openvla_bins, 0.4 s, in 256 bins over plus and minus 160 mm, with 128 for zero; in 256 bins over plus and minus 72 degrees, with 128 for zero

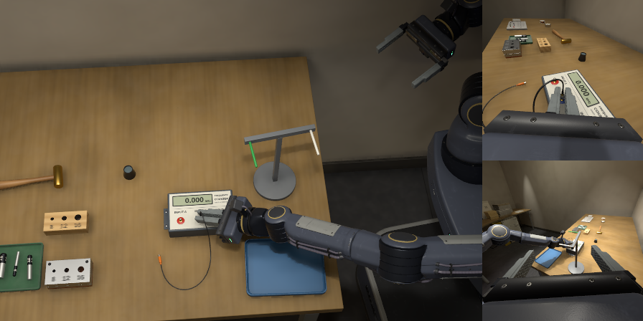R 359 -219 1528, -79 60 -9, -59 -72 37, 110. L -100 142 1698, -87 -4 50, 31 -82 48, 8. Camera 2423, 1 -48 -88

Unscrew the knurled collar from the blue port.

128 128 128 128 128 128 255 129 129 127 139 104 82 0
